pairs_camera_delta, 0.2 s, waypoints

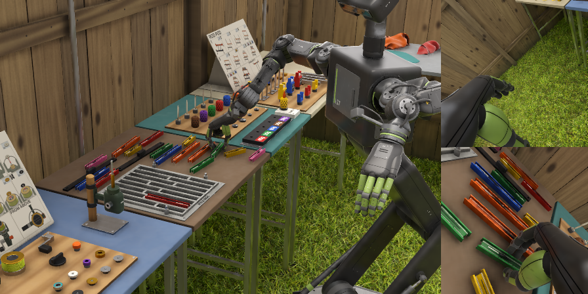R -6 -3 2416, -1 92 39, -95 -13 28, 23, tips 15 28 124, 24 66 126, 6 66 125, -10 40 66, -22 39 60. L 348 122 1519, -2 92 39, 55 -31 78, 96, tips 15 12 123, 21 -106 124, 4 -106 125, -13 -107 122, -28 -104 102. Base. Camera 1753, 1 -92 -39

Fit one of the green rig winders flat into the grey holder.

R: position x=+0 y=+0 z=+0 rotation rx=-0.1 ry=-0.1 rz=+0.2 grip=+1 thumb thumb_x=+0 thumb_y=+0 thumb_z=+0 index index_x=+0 index_y=+0 index_z=+0 middle middle_x=+0 middle_y=+0 middle_z=+0 ring ring_x=+0 ring_y=+0 ring_z=+0 little little_x=+0 little_y=+0 little_z=+0 | L: position x=+0 y=+0 z=+0 | base forward=+0 left=+0 turn_left=+0.0
